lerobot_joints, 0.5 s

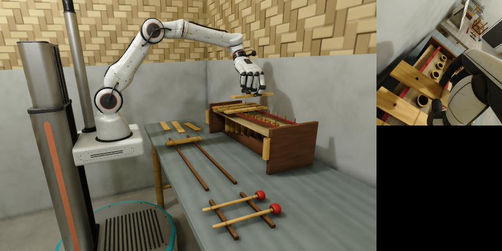R joints 1 32 71 -66 94 66, 716 -136 254, -1 1 -100, 5 -100 -1, 18, tips 25 40 155, 25 94 156, 9 64 89, -15 61 79, -31 59 72. Torso joints 417. Base. Camera 111 -1031 434, 28 91 -29, 95 -31 -4
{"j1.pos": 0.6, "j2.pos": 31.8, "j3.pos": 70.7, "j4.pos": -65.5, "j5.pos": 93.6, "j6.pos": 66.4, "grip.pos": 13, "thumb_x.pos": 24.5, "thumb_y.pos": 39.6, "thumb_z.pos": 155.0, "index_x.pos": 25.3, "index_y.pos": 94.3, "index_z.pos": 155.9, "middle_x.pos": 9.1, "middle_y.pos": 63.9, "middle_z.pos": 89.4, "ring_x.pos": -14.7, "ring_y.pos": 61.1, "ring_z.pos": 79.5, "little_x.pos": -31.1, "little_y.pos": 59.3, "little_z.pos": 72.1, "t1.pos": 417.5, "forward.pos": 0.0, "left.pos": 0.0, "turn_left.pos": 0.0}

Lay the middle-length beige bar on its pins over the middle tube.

{"j1.pos": 1.2, "j2.pos": 33.3, "j3.pos": 74.8, "j4.pos": -64.4, "j5.pos": 88.5, "j6.pos": 73.7, "grip.pos": 2, "thumb_x.pos": 26.9, "thumb_y.pos": 61.5, "thumb_z.pos": 145.9, "index_x.pos": 27.8, "index_y.pos": 74.2, "index_z.pos": 147.0, "middle_x.pos": 9.1, "middle_y.pos": 63.4, "middle_z.pos": 89.7, "ring_x.pos": -15.0, "ring_y.pos": 61.6, "ring_z.pos": 79.1, "little_x.pos": -30.3, "little_y.pos": 58.9, "little_z.pos": 72.5, "t1.pos": 417.5, "forward.pos": 0.1, "left.pos": -0.2, "turn_left.pos": 0.0}
